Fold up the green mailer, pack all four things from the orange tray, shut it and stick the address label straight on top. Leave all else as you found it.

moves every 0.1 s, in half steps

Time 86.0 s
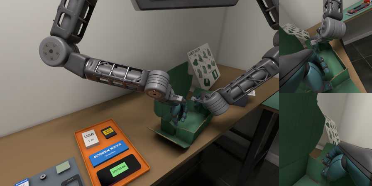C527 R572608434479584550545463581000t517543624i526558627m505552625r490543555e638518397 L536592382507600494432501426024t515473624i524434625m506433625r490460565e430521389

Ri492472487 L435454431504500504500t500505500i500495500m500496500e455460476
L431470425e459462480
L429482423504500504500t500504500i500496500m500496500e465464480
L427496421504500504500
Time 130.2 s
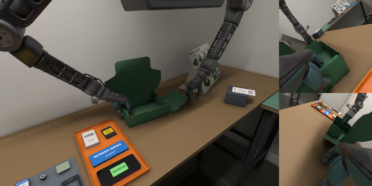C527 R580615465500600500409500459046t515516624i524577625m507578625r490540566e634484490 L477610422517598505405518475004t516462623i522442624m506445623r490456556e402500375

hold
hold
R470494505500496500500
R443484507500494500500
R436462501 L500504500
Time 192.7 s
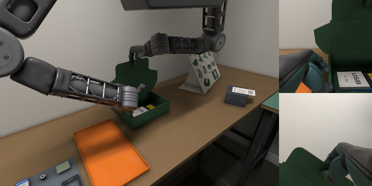C527 R490552451470586541450449570000t514539623i518552625m504552624r490540563e594530464 L482598410526587543581505441031t516476625i524430626m506430625r490460566e426508334

R525506472524500519500i499483492m499486492r500500497e509500496
R530512468531500523500r500500497e505500494
R523516476531500523500r500500497 Lt490506500
R514518480527500518500
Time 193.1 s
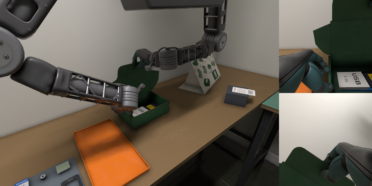C527 R494553445458570558460429557000t515539623i523552625m508552624r490540559e596530462 L482598410526587543581505441030t516475625i524430626m506430625r490460566e426508334

R512520486520500514500i497484493r500501497
R513526484521500513500 Lt490507500
R513536482522498514500
R513542484519498512500t503528486m496484491r500501499
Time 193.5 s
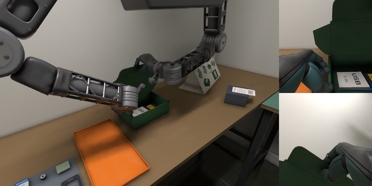C527 R497556442451556567468417546000t516542622i525554626m509554625r490541557e595531460 L482598410526587543581505442031t515476624i524430626m506430625r490460566e426508334

R508544488511500505500t502520490i495486494m496486492
R507544490501500498500t501507498i498495498m499495498
R511544492494500495500t501499500i500501500m502501500r500499501 Lt490507500
R509538496493500492500t501498500i501504500m503503501
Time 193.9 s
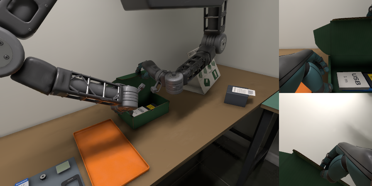C527 R498563440450555567469416545005t516538624i526557627m509558626r490541557e594532457 L482598410526586543581505442031t515476624i524430626m506430625r490460566e426508334

R504532497491500491500t500501499i500499499m501499499
R500526500491500491500t500501499i500499499m500498499
R500524500488498492500t500497499i500506499m500502498r500500501
R500526500489498490500t500494499i500507499m498503498r500499505e499500506
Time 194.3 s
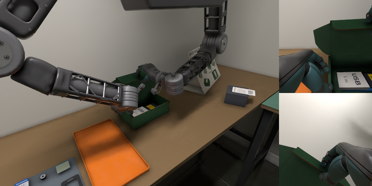C527 R498567440452560564465420549018t516532624i526564626m510566625r490541558e594532456 L482598410526586543581505442031t515476624i524430626m506430625r490460566e426508334

R499524502489500490500t499494499i498505498r500499506
R498522504491500491500t499492500i498504498m498501499r500499506
R500520504490500493500t500493501i497506499m497502500r500500504
R500522509487500491500t500497501i498504500m497501500
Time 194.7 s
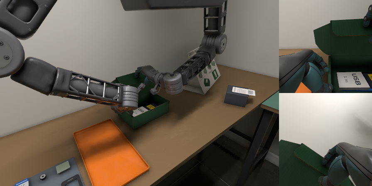C527 R498571440455566560462425554034t515523624i523571624m507573625r490540565e594532456 L482598410526586543581505442031t515476624i524430626m506430625r490460566e426508334

R498522513484500487500t500497501i499504501m497502500
R496520512482500486500i500501501m498500499
R498516508484500487500
R507500495489500490500i501498500m500499500
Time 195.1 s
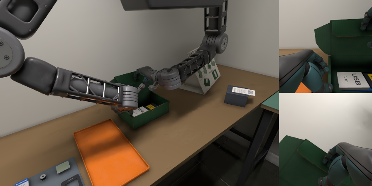C527 R497574441461575553456434561039t515521625i523575626m505574624r490540566e595531457 L482598410526586543581505442031t515476624i524430626m506430625r490460566e426508334

R517482484m501499501
R521456477i500497500
R518438478i500497500 L500514500t490510500i500497499m500498500
R520436474i500499500m501500500e513496497 L500494500
